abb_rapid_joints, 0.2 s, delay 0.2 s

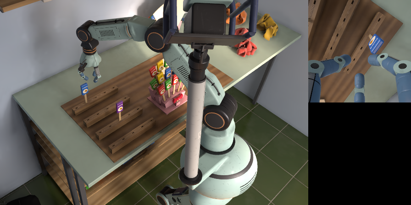R joints -21 35 71 -2 67 21, 548 213 211, -1 2 -100, 100 0 -1, 34, tips 0 -25 147, 22 12 146, -21 12 147. Torso joints 271. Base. Camera -436 800 1242, 48 -50 -73, -67 -74 6
MoveAbsJ [-20.7,35.0,70.9,-1.8,66.6,21.0], vmax, fine, tool0;
g_MoveTo 33.7;
Set_thumb [0.0,-25.1,146.7];
Set_index [21.6,12.2,146.3];
Set_middle [-21.4,12.2,146.7];
Set_torso [271.2];
Set_base [0.0,0.0,0.0];

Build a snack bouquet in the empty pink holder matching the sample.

MoveAbsJ [-22.1,43.2,64.0,-0.2,63.9,21.8], vmax, fine, tool0;
g_MoveTo 34.0;
Set_index [21.2,12.5,146.4];
Set_middle [-21.1,12.0,146.7];
